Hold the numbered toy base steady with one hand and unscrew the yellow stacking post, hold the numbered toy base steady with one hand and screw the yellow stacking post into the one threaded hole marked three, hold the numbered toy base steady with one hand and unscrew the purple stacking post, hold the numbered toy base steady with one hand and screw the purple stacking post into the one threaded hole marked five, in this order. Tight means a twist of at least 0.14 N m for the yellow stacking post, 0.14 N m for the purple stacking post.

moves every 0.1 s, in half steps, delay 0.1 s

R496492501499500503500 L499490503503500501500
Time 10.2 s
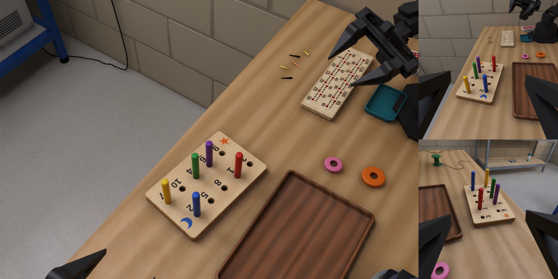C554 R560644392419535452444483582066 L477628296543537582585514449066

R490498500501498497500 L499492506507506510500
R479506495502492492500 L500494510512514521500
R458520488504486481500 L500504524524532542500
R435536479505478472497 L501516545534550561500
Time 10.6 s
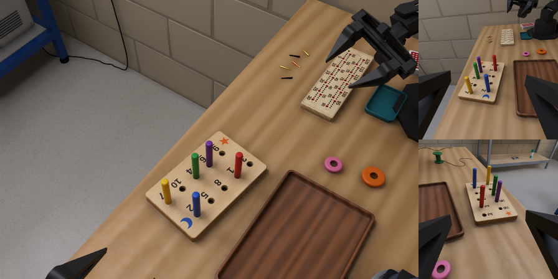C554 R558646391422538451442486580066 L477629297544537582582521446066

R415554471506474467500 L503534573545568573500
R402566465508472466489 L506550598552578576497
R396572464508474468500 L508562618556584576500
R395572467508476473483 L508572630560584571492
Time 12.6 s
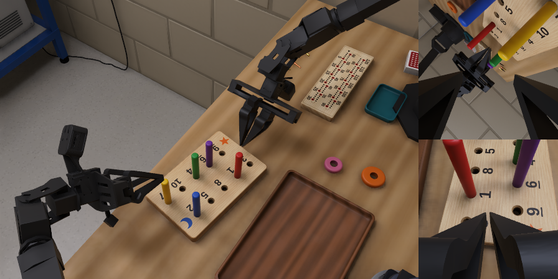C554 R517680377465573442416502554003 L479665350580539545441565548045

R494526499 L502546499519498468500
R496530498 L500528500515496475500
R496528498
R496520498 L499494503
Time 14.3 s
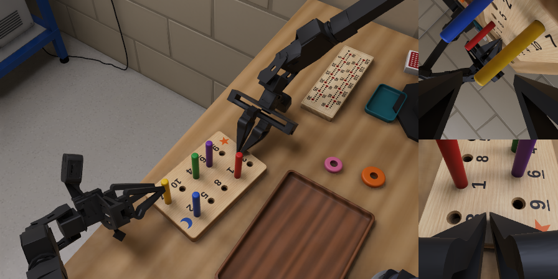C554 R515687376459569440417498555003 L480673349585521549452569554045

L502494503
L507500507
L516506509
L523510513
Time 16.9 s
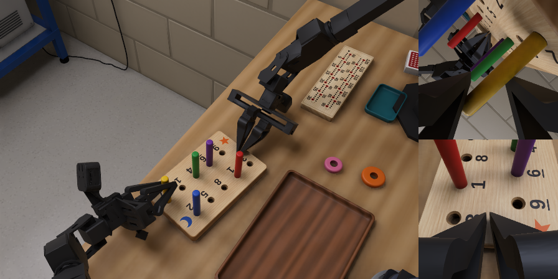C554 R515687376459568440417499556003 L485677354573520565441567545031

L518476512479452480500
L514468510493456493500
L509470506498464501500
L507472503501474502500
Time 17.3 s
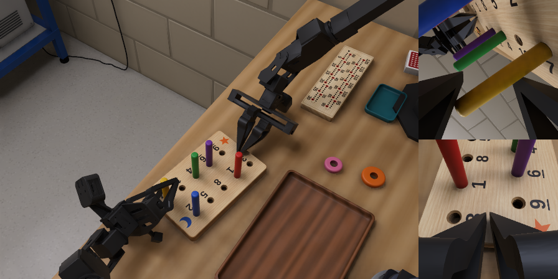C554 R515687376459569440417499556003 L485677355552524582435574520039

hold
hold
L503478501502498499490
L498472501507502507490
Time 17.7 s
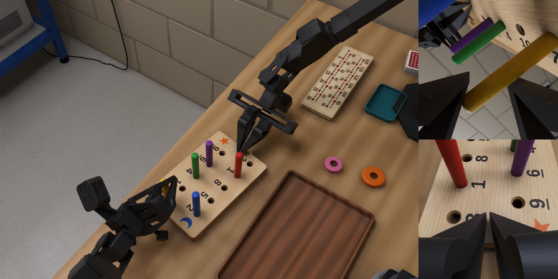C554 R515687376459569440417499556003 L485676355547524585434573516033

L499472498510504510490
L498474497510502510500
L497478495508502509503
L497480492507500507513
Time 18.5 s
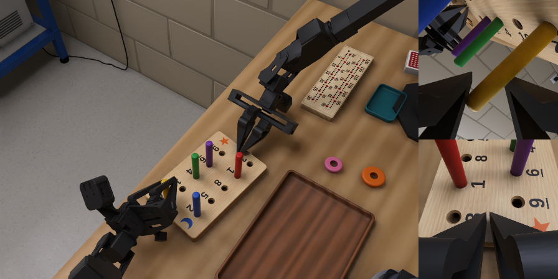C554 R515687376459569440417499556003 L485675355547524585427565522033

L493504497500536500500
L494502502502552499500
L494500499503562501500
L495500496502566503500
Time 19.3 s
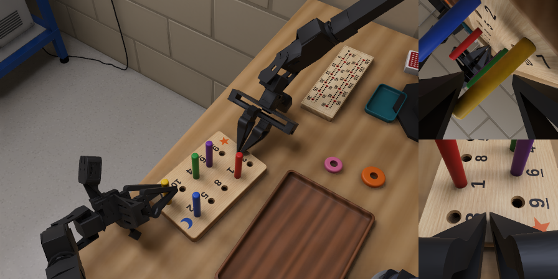C554 R515687376459569440417499556003 L484680352582526551447567551043

hold
hold
L496484505504500499460
L497484507504500499460
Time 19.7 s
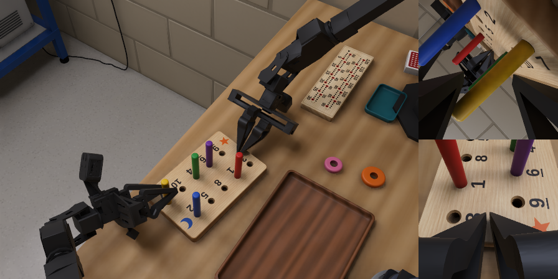C554 R515687376459569440417499556003 L485680352584527548448566554043

L496484508504500499460
hold
L497484507
L503480508490494492500
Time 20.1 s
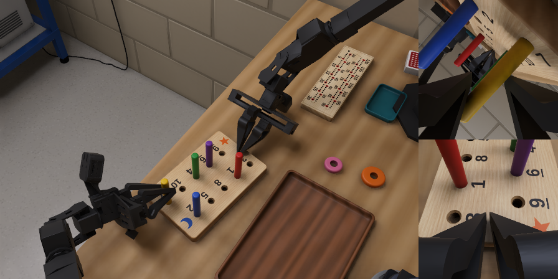C554 R515687376459569440417499556003 L485680352584526547448562558029

L507474507486490490500
L516470509480482485500
L524468510477476480500
L529468511475468478500
L533466514474464476500
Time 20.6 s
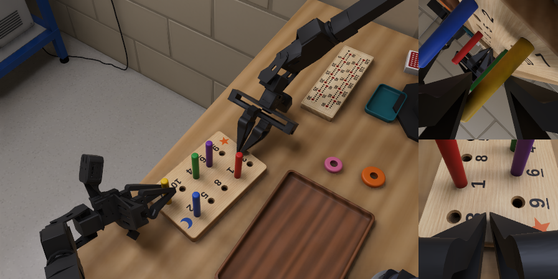C554 R515687376459569440417499556003 L485680352582526551445563555029

L533466514475460478500
L533466514475460478500
L532468512478466479500
L532468512481474479500
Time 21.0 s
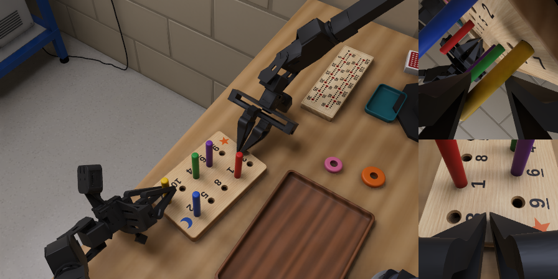C554 R515687376459569440417499556003 L484679353570527567437567539031

hold
R529548507
hold
hold
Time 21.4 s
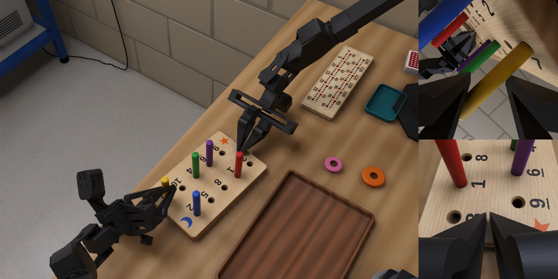C554 R515687376459569440417499556003 L484679353565528571434567534031

L536470514484490477500
L540468519483482475500
L541464521482470474500
L542462520484462472500
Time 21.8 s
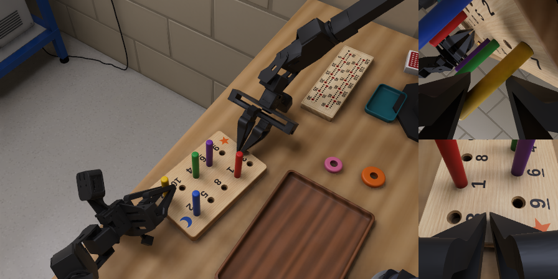C554 R515687376459569440417499556003 L484679353563528573433567531032

L538462517486456473500
L532466515488452472500
L523468513489450469500
L516470509490450468500
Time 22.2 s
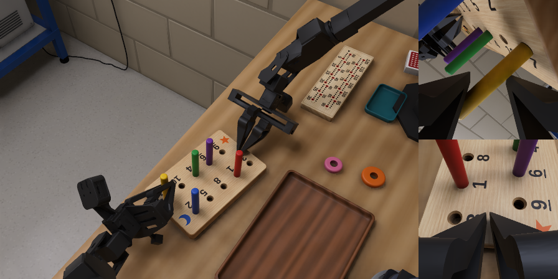C554 R515687376459569440417499556003 L484678355546529584428567516032

L514468507495456467500
L513466505498464468500
R528550505 L513468505498474468500
hold
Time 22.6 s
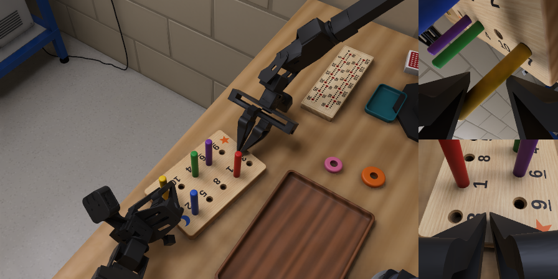C554 R515687376459569440417499556003 L483679355527530591426567500032

R528548505
hold
L512470504498492472500
R528550505 L507468503502490489500
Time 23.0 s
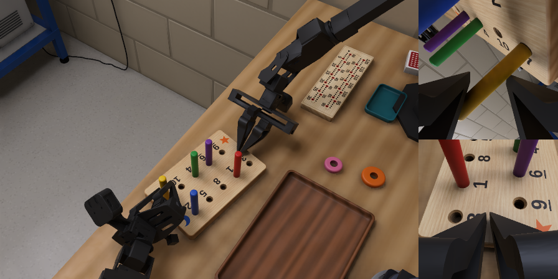C554 R515687376459569440417499556003 L483679355524530592426567497032

L501466504506488505512
R528548505 L498466504507488507500
L498466504508492504500
hold
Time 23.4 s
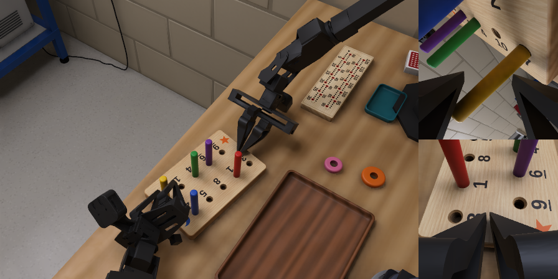C554 R515687376459569440417499556003 L483679355519531593424565494044

L498466504508500504500
L499468506512510514500
L497470507515522526500
L496460508525544548500
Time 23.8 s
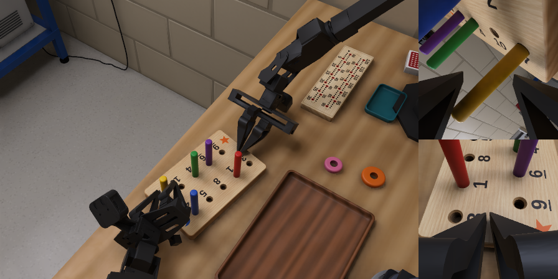C554 R515687376459569440417499556003 L483679355520530593422562496044

L492452510535560566500
L493448507542574580500
L496448505544580586500
L499446503546584589500
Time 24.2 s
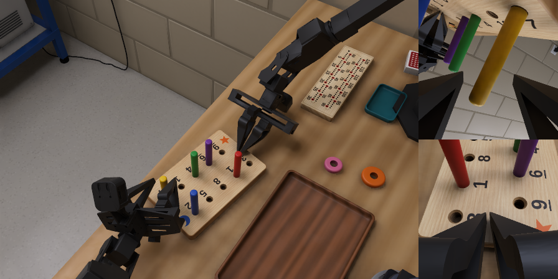C554 R515687376459569440417499556003 L483674355540526588410528533044

L500448500546586592500
L499450498546586592500
L497454499544586593497
L496458501540586594500
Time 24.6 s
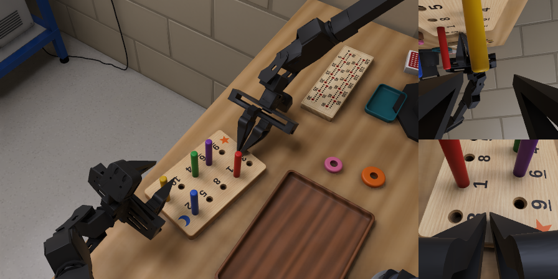C554 R515687376459569440417499556003 L483667355564533569436473572044

L498460501538586595496
L496462501533586598500
L496464501529586599497
L494468499522584601500
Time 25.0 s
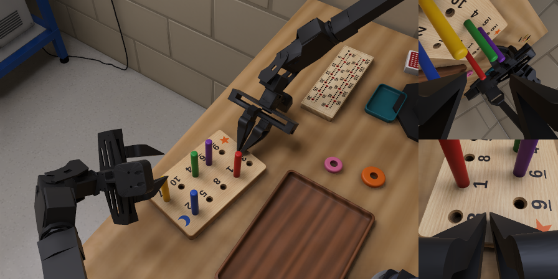C554 R515687376459569440417499556003 L482663354567559545500439579035

L490472500517584600496
L486478500509582603500
L482482502502580603496
L482492502493574599500
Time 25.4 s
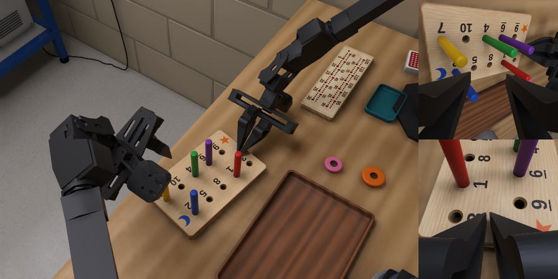C554 R515687376459569440417499556003 L481661353542588523566453558027

L482500502485566592500
L485506503485550573500
L485508503487532552500
L486502505493516529500
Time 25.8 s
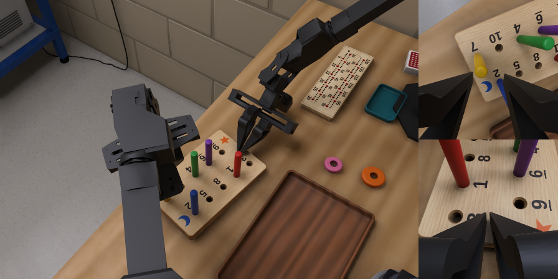C554 R515687376459569440417499556003 L479665353499600505596500528027

L488494503497506514497
L492486503502502506497
L496482505
L499482506
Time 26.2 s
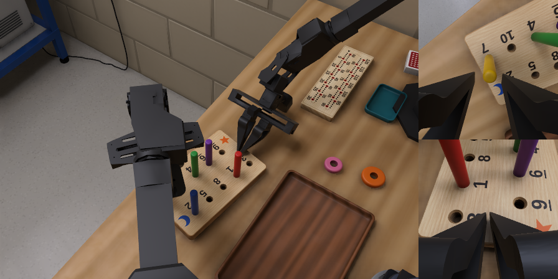C554 R515687376459569440417499556003 L477666353493600502597506525024

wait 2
L502494503503500501500
L504506499502500499500
L506520498499500498500
L509528499498498497500
L509526499498498497500
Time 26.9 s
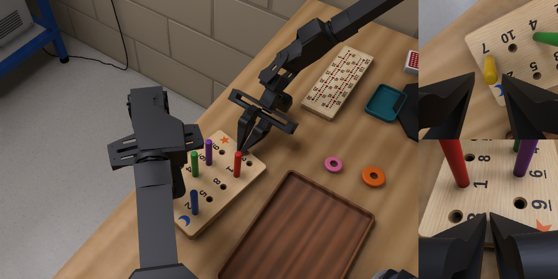C554 R515687376459569440417499556003 L478669353493600501597506525024

L507520500
L506510501
L504500502502500499500
hold
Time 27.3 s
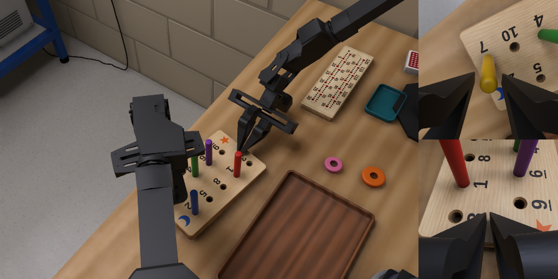C554 R515687376459569440417499556003 L478673352495600500596505526024

hold
L502486506503500501497
L500482507506500501476
L498478508
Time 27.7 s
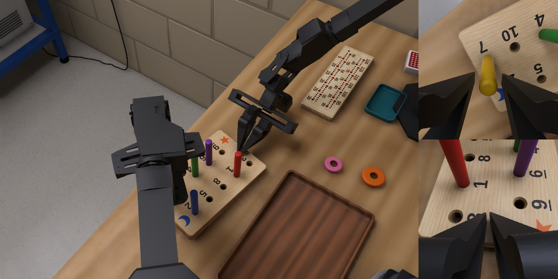C554 R515687376459569440417499556003 L478673352495600499596505526023

hold
hold
hold
L500478510506494501500
L500478510506488501500
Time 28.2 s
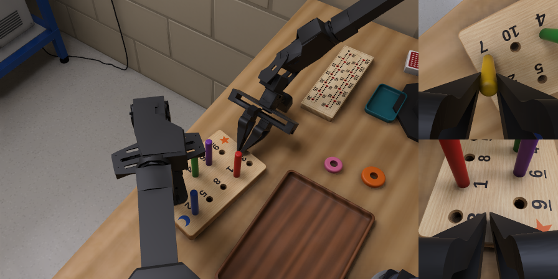C554 R515687376459569440417499556003 L478674352495600499596505526013

L500478510507482500500
L500478510508480502500
L500478510508480502500
L500478510508474502500
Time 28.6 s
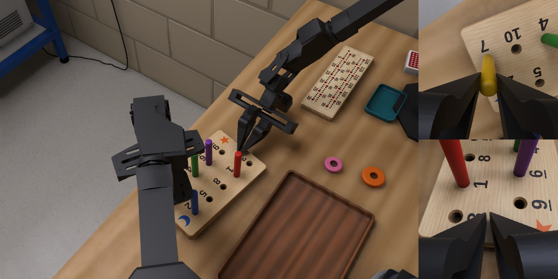C554 R515687376459569440417499556003 L478674352495600498593506535013

L500476510511440502500
L500476510513406501500
L500476510513404501500
L500476510513424501500
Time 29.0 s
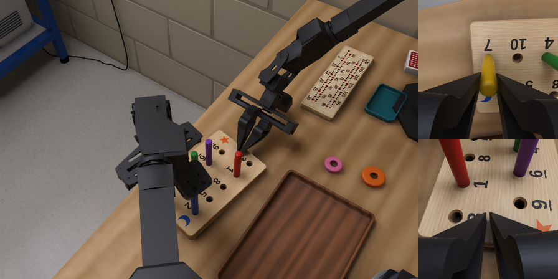C554 R515687376459569440417499556003 L479674352494600499573505568013

L497476509510442500500
L497476509510448500500
L497476509508450502500
L497476509510446500500
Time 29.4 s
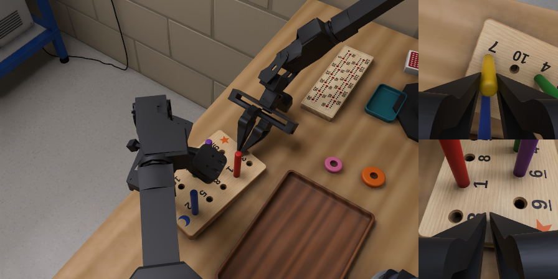C554 R515687376459569440417499556003 L479673353494600499541503591013

L497476509511420502500
L497476509513388501500
L497476509513366501500
L495476511513364501500
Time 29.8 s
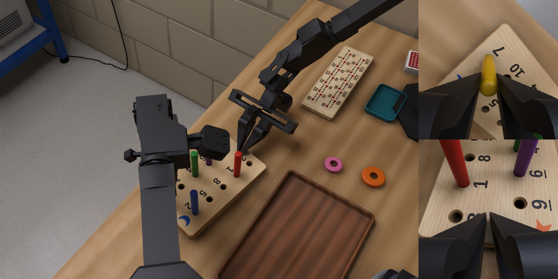C554 R515687376459569440417499556003 L479673353494600499494500600013

L496476508511390502500
L496476508510420500500
L495476506508442502500
L495476506508448502500
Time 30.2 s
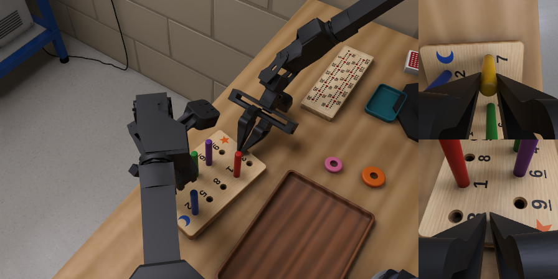C554 R515687376459569440417499556003 L479673354494600499437497577013

L496476505508450502500
L496476505508446502500
L495476506510420500500
L495476506512388499500
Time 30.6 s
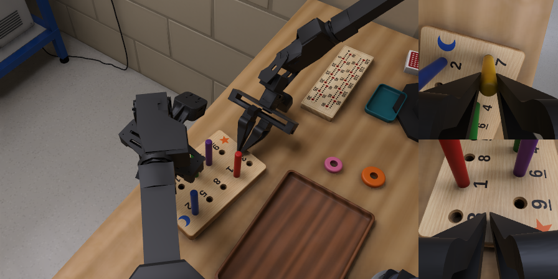C554 R515687376459569440417499556003 L478673354494600499412495548013

L493476504513364501500
L492476503513358501500
L492472503514358500500
L493466500514356500500
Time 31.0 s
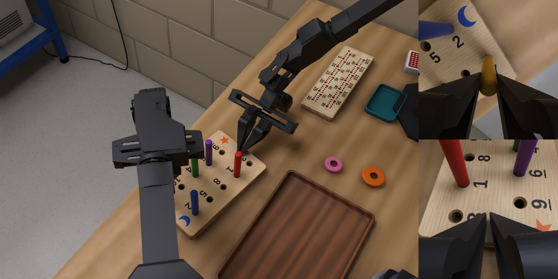C554 R515687376459569440417499556003 L478673354494600499406494468013

L493460500516356499500
L496454501516356499500
L496454501517356500500
L497454499519356499500
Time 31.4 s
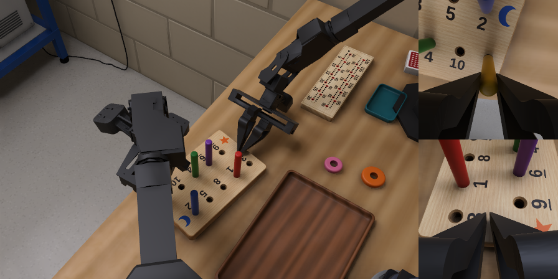C554 R515687376459569440417499556003 L477673353494600498454496411013

L498454501519356499500
L498454501519358499500
L499454503519358499500
L499454503519362499500
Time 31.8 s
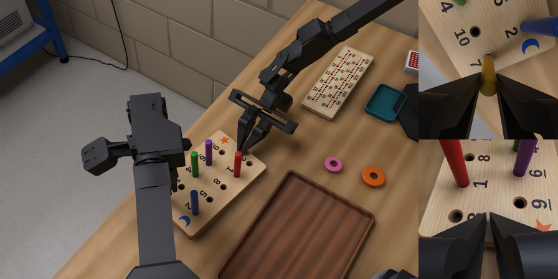C554 R515687376459569440417499556003 L477673352495600498538500408013

L501454504517390500500
L499454506516420502500
L499454506516444502500
L500454507514450503500
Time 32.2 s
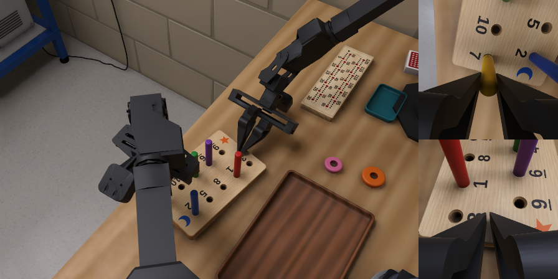C554 R515687376459569440417499556003 L477673352495600498587504451013

L498454508513452501500
L498454508513454501500
L498454508513464501500
L498454508513472501500
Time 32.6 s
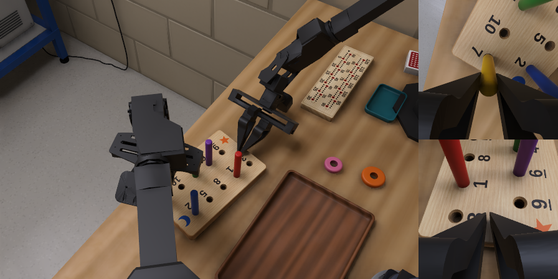C554 R515687376459569440417499556003 L478673352495600498596505473013

L498454508513476501500
L498454508513478501500
L497454507513478501500
L497454507513480501500
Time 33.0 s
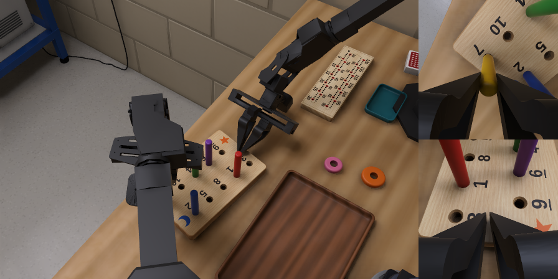C554 R515687376459569440417499556003 L478673352495600498599505489013

hold
hold
L497454507511498502512
hold
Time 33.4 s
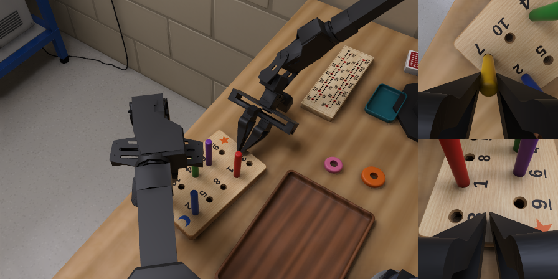C554 R515687376459569440417499556003 L478673352495600498600505494013

hold
hold
L498454508510502500500
L498452508510520500500
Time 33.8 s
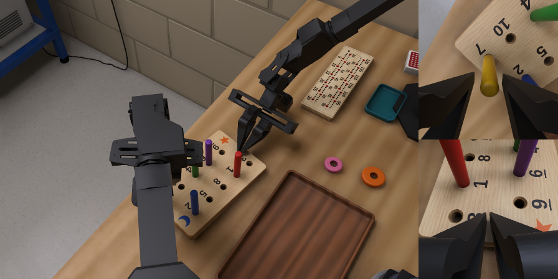C554 R515687376459569440417499556003 L478673352494600498600506494025

L498450511510546500500
L498456511506580501500
L495462511504608502500
L494474509498628501500
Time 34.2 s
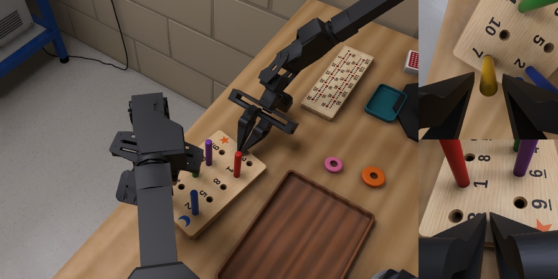C554 R515687376459569440417499556003 L478672353494600499593505463025

L493482507496636501500
L492486506496636501500
L493490504494636502500
L495486506496638501500
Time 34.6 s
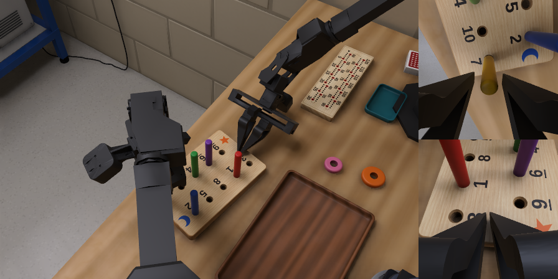C554 R515687376459569440417499556003 L477672353494600499537501407025

L497486507496640501500
L498484508496640501500
L501482509496638501500
L501482509496638501500
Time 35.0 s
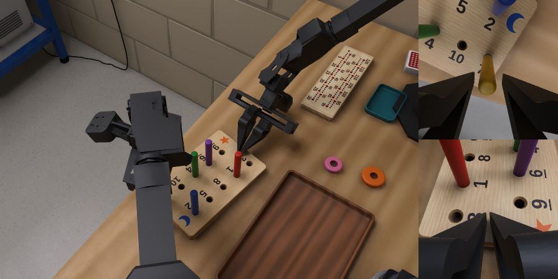C554 R515687376459569440417499556003 L477672353494600499446496416025

L503482508497638502500
L506482508497640502500
L506482508497640502500
L506480505496642501500
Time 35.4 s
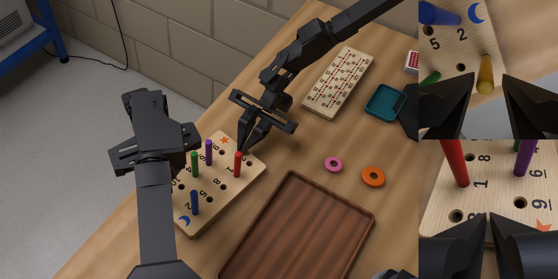C554 R515687376459569440417499556003 L477672353494600499404494474025

L505476504496640501500
L504470502498640501500
L504464502499638503500
L504460502501640502500
